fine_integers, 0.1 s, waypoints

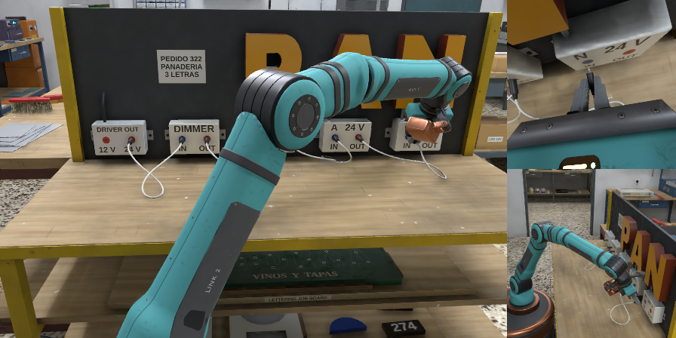R 428 -881 84, 51 -17 -84, -32 -95 0, 11. Camera -458 -14 440, 86 -36 -37, -38 -92 1
42802,-88068,8350,28922,-4674,8457,1084

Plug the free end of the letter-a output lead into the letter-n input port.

44089,-88584,8413,28943,-4542,8499,0
